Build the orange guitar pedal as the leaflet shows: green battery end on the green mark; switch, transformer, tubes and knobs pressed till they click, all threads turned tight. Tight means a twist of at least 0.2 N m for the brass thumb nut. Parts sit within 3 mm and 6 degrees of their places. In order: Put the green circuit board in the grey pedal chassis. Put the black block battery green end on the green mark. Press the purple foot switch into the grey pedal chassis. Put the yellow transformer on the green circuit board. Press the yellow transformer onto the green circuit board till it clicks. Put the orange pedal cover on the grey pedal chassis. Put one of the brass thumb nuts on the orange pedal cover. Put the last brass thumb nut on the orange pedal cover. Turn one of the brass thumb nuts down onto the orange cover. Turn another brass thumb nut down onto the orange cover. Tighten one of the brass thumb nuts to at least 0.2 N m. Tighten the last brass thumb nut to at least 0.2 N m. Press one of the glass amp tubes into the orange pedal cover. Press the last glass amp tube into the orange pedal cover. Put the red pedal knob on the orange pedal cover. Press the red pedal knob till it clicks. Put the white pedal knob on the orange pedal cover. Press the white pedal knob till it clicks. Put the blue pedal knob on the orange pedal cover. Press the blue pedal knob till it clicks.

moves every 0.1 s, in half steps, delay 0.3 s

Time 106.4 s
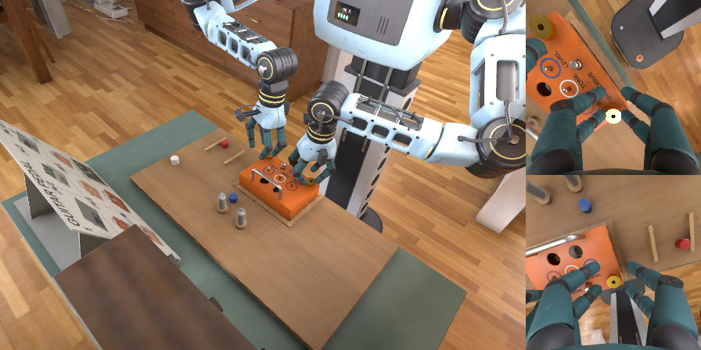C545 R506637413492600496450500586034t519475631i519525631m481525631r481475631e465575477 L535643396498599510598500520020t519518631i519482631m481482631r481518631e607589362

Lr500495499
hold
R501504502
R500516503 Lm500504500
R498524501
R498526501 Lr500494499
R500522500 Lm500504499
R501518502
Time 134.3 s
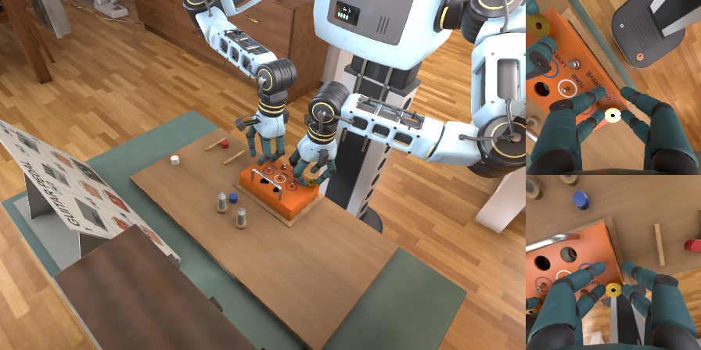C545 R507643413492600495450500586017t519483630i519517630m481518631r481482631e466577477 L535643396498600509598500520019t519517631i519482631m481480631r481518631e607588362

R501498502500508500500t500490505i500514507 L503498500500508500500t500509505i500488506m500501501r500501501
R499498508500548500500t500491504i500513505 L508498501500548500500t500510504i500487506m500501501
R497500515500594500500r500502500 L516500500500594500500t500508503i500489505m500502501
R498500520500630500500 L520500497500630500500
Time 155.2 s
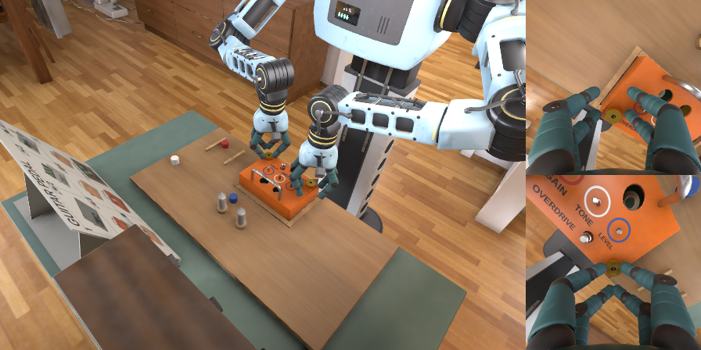C545 R510644420500600504401500489016t518484629i519516630m481505630r481495630e480601487 L535644387498600493401499512035t519526631i519475631m481475631r481525632e600570355

hold
Lr500508502
hold
hold
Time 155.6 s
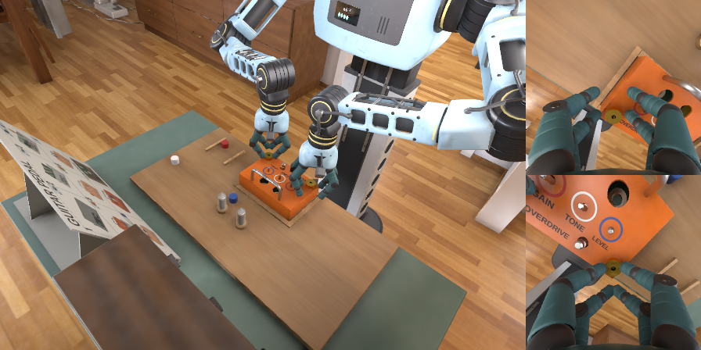C545 R511644420500600504400500506016t518484629i519516630m481505630r481495630e481602487 L535645387498600492401499512035t519526631i519475631m481475631r481525631e601570355

R503500500500512500500 Lr500509502
R506500501500524500500e498496497
R507500499500532500500e491490495
R507500499500536500500
R507500499500536500500
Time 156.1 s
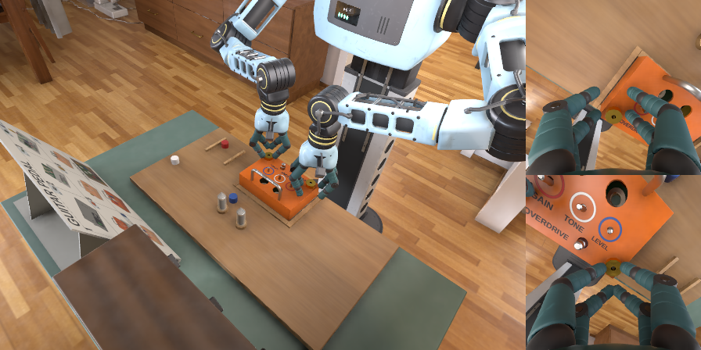C545 R511644420500600504400500510016t518484629i519516630m481505630r481495630e481602487 L535645387498600492401499512035t519526631i519475631m481475631r481525631e601570355

R507500499500534500500 Lr500509501
R506500501499526498500
hold
Lr500509502
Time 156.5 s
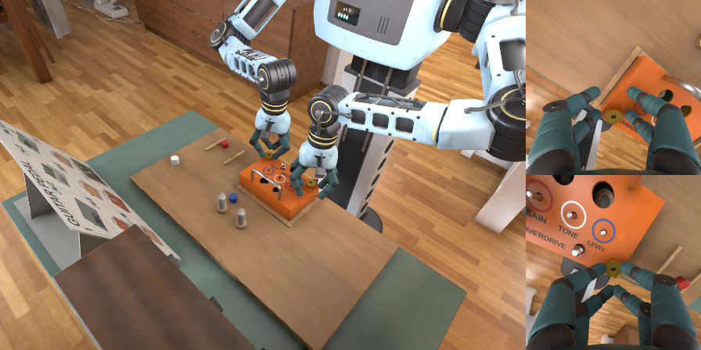C545 R512644419501600504404500528016t518484629i519517630m481505630r481495630e481602486 L535645387498600492401499512035t519526631i519475631m481475631r481525631e601570355

hold
hold
R506500501500518500500
R507500499502530499500
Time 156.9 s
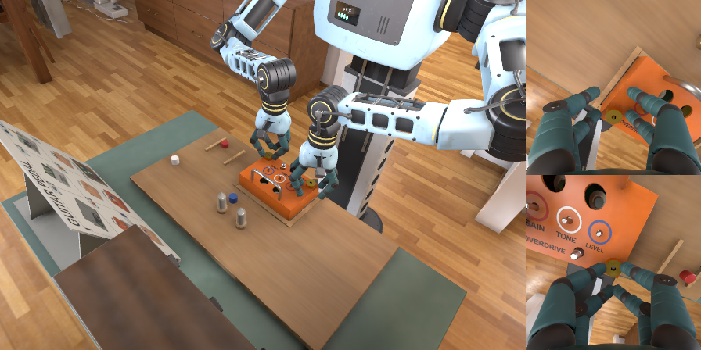C545 R512644419502600503407500536017t518484629i519517630m481505630r481495630e482603487 L535645387498600492401499512035t519526631i519475631m481475631r481525631e600570355

R507500499502530499500
hold
hold
hold
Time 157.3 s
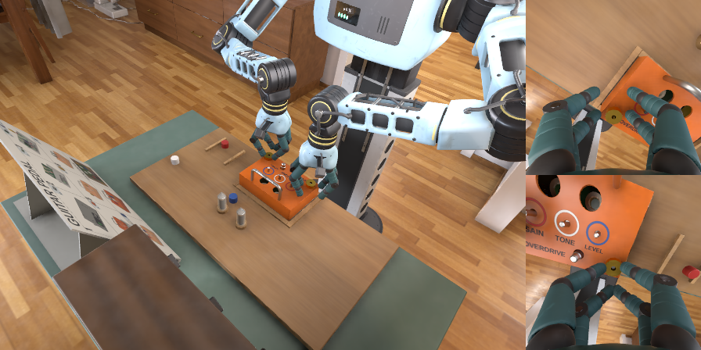C545 R512644419502600503410500544017t518484629i519517630m481505630r481495630e482603487 L535645387498600492401499512035t519526631i519475631m481475631r481525631e600570355

Lr500509503
hold
R501500502500500500500i499466480 Lr500510503
Ri499466480
Ri499466480
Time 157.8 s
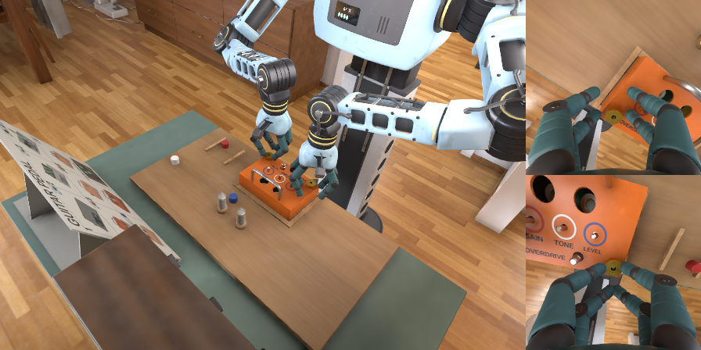C545 R513644419503600504413501549017t518484629i519517630m481505630r481495630e483604487 L535645387498600492401499512035t519526631i519475631m481475631r481525631e600570355

Ri499466480
Rt501516494i499470484m500473482r500527482
Rt500507498i499487495m500488494r500512494 Lr500510502
Rt500499500i500501500m500501500r500499500
Rt500497500i500503500m500504500r500496500
Rt500496500i500504500m500506500r500494500
Rt501489500i500509500m500518500r500482500
Rt501492501i500510500r500483501
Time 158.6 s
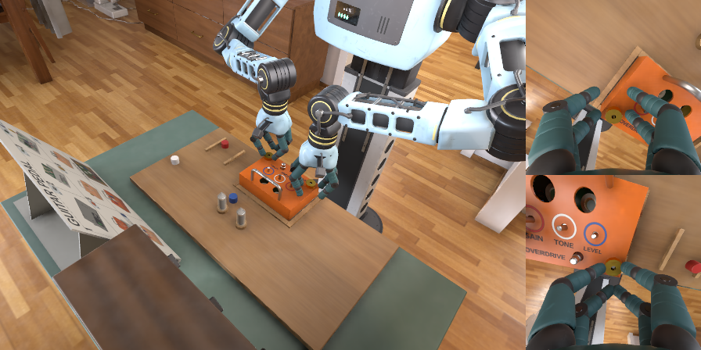C545 R513644419503600504413501549019t517483630i519518630m481506630r481494631e483604487 L535644387498600492401499512035t519526631i519475631m481475631r481525631e601570355

Rt501498501i500505500r500487500
Ri500499500m500506500r500494500
hold
hold
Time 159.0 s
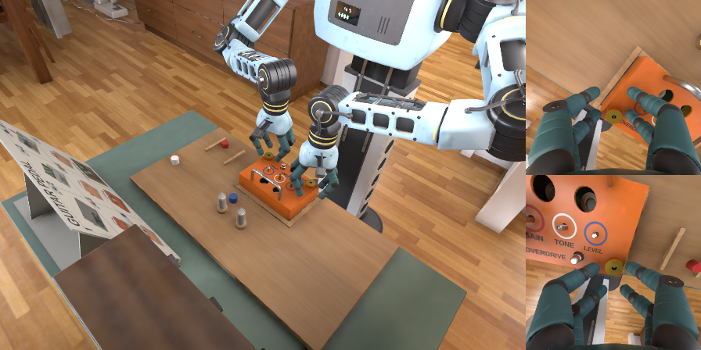C545 R513644419503600504413500549037t518473630i519526631m481520631r481480631e483604487 L536644387498600492401499512035t519526631i519475631m481475631r481526631e601570355

Lr500510501
Rt500499500
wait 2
L498486501499488498500
R500504503500502500500 L495468504499470498500
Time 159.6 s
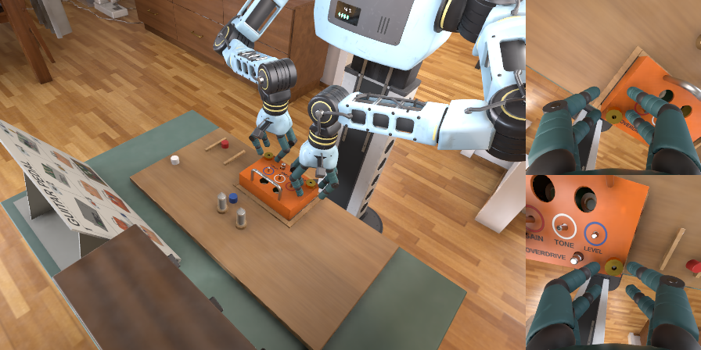C545 R513644419503600504413500549035t519474631i519526631m481526631r481474631e483604487 L536645387498600492401499512035t519526631i519475631m481475631r481526631e601570355

R500506503 L488462504499434498500r500505501
R502506503 L484466505500400500500r500495500
R502506503 L482480504503374500500r500492499
R501506502 L482490499503362500500
R501506502 L483496495503356500500
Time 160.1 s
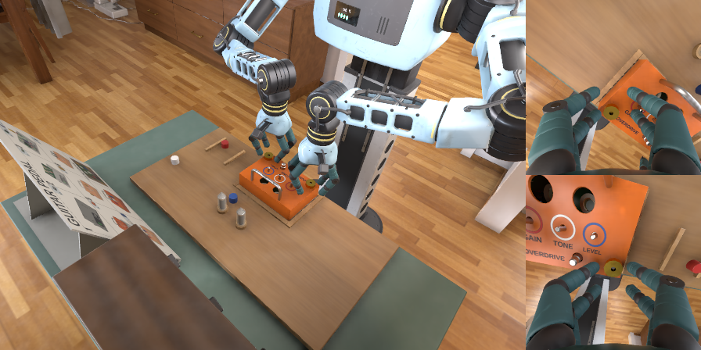C545 R513645419503600504413500549035t519474631i519526631m481526631r481474631e483604487 L535641387500600492400500497035t519526631i519474631m481475631r481534632e600569355

L485500491501354502500
L490500490501354504500e504518505
R500506503501500502500t500499501 L496502488501354504500r500499500
L499502486501354504500
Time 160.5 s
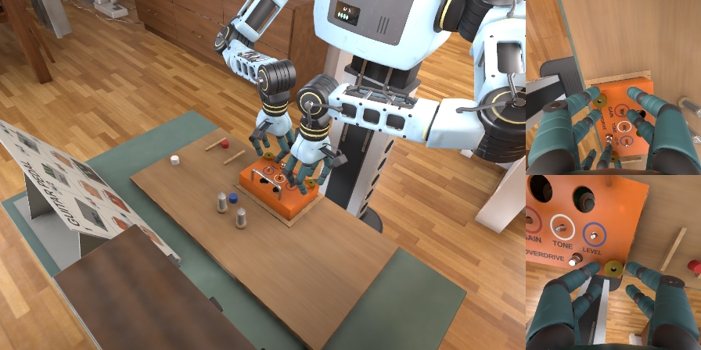C545 R513645419503600503413501550034t519475630i519526631m481526631r481474631e483604487 L532639387504600495427500432035t519526631i519474631m481475631r481527631e597572356

L505502486500352503500
L509502488498352504500
L514502489497352502500
Rt500498501 L517502492497354502500
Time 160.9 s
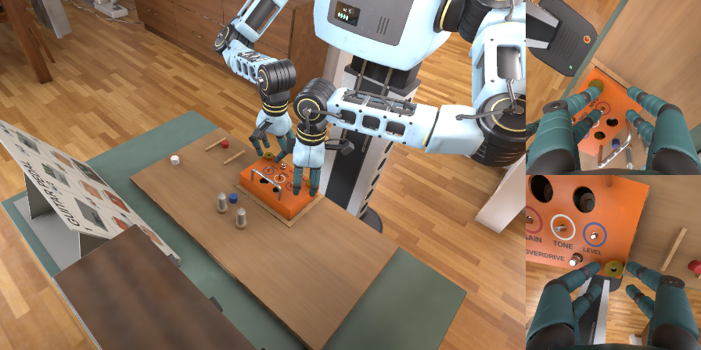C545 R513645419503600503413501550034t519475631i519526631m481526631r481474631e483604487 L531639385504600500499500400035t519526631i519474631m481475631r481526631e599576357

L521502494497354502500e531516504
L523502500497354502500e531516504
L524502504497354502500
L525500509496354501500
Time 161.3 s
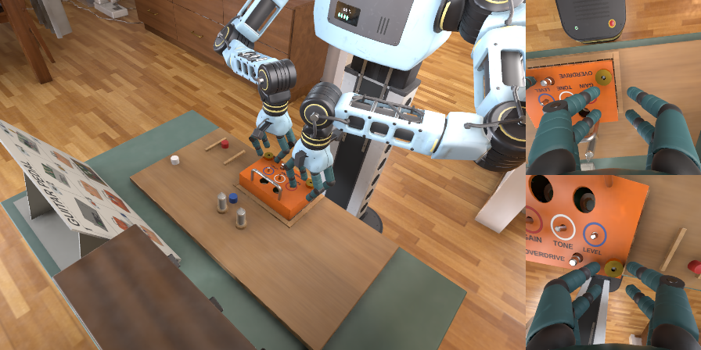C545 R513645419502600502413501550034t519475631i519526631m481526631r481474631e483604487 L532639383502600501572500431035t519526631i519474631m481475631r481526631e603579357

L524500511497352500500
L524502517497352500500
Rt499498501 L520502522496352498500
L518502526498354497500e506530518
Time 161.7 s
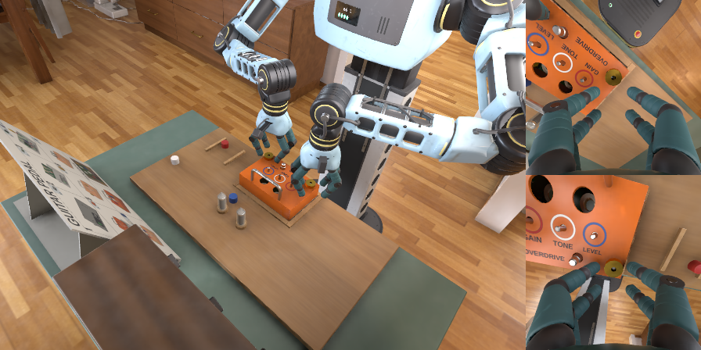C545 R513645419502600502413501550034t519475631i519526631m481526631r481474631e483604488 L535640383500600501600500495035t519526631i519474631m481475631r481526631e608582358

Rt500498502 L513502530498354497500e500532520
L510502533498354497500e499534524
L506502531498354497500e497538528
Rt500497501 L503506530499364496500e495538529
